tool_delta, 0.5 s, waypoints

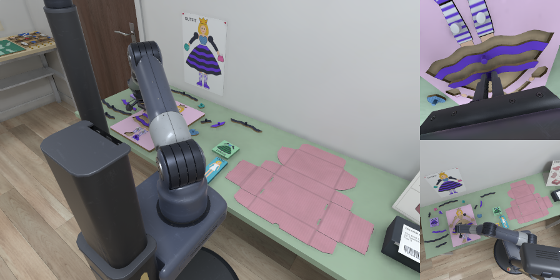R -263 725 1100, 19 95 24, -79 0 61, 10. Base. Camera 763, 1 61 79, 100 -2 0

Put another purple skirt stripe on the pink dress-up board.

R503500510500500500490 B500500500
